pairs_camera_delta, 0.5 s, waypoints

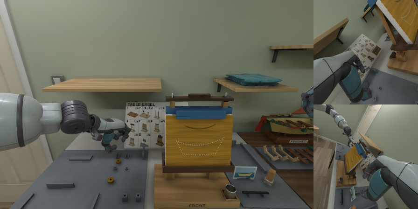R 511 31 440, -17 88 44, -81 -38 45, 34, tips 21 31 153, 33 85 154, 9 86 154. L -168 179 642, 4 85 53, -55 46 -69, 17, tips 24 -32 133, 26 -85 135, 9 -54 92. Base. Head 0 20. Camera 1387, 0 -94 -34

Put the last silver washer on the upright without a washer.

R: position x=+0 y=+0 z=+0 grip=+1 thumb thumb_x=+0 thumb_y=+0 thumb_z=+0 index index_x=+0 index_y=-1 index_z=+0 | L: position x=-58 y=+117 z=+100 rotation rx=-11.4 ry=+9.1 rz=+7.4 grip=-1 thumb thumb_x=+0 thumb_y=+0 thumb_z=+0 index index_x=+0 index_y=+0 index_z=+0 middle middle_x=+0 middle_y=+0 middle_z=+0 | head pan=-0.1 tilt=+0.1
